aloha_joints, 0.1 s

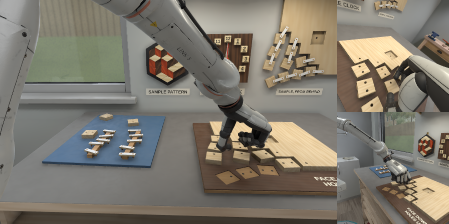R joints 62 17 106 -29 24 41, 365 -578 55, 15 1 -99, 6 -100 0, 29, tips 24 32 155, 23 102 157, 9 62 105, -14 56 91, -30 54 82. Torso joints 524. Base. Camera -145 -185 389, 90 -28 -32, -30 -95 -1
[1.084, 0.300, 1.853, -0.512, 0.423, 0.708, 0.21, 0.024, 0.032, 0.155, 0.023, 0.102, 0.157, 0.009, 0.062, 0.105, -0.014, 0.056, 0.091, -0.030, 0.054, 0.082, 0.524, 0.000, 0.000, 0.000]

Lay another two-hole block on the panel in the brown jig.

[1.021, 0.250, 1.922, -0.421, 0.383, 0.610, 0.21, 0.024, 0.032, 0.155, 0.023, 0.101, 0.157, 0.009, 0.062, 0.105, -0.014, 0.057, 0.092, -0.029, 0.055, 0.083, 0.524, 0.000, 0.000, 0.000]
